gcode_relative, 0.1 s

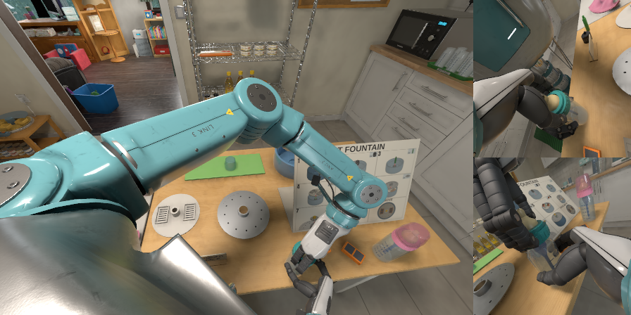R 348 17 55, 41 80 -44, 89 -46 0, 50, tips 15 13 124, 21 77 125, 5 78 125. L 347 20 132, 0 0 -100, 100 -5 0, 51, tips 16 -14 124, 24 -79 125, 7 -80 125. Base. Head 40 45. Camera 112 53 642, 54 45 -71, 64 -76 0

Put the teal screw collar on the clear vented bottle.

T1 G91 G1 X0.0 Y0.0 Z0.0 A0.0 B0.0 C0.0 S35.2
T2 G91 G1 X-0.3 Y-0.1 Z-0.2 A0.0 B0.0 C-11.7 S36.1
